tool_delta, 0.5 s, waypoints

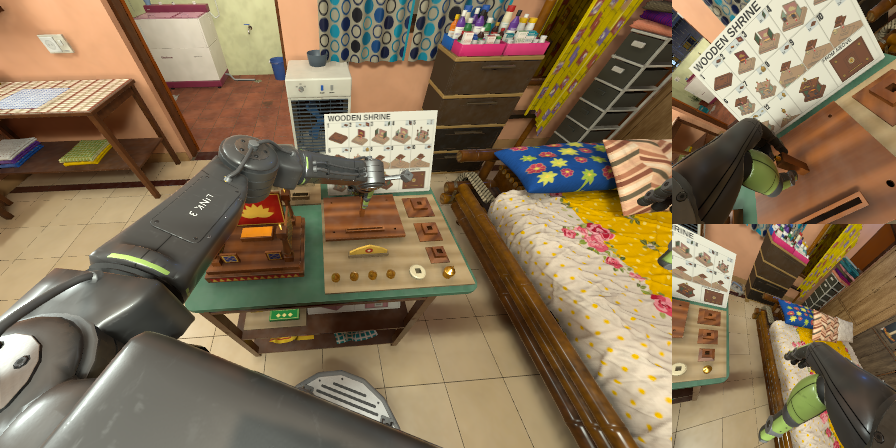R 424 236 191, 0 100 0, 55 0 84, 96, tips 15 -12 123, 21 106 124, 4 106 125, -13 107 122, -28 104 102. L 92 554 562, 1 100 1, 8 1 -100, 13, tips 15 -27 125, 15 -67 125, 6 -44 73, -10 -40 66, -21 -39 60. Base. Head 18 50. Camera 1418, 0 77 64, 100 0 0

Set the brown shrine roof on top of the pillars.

R500501500500500500500 L502501503500500500490t500491500i501507501m500500502r500500501l500500500 B500500500
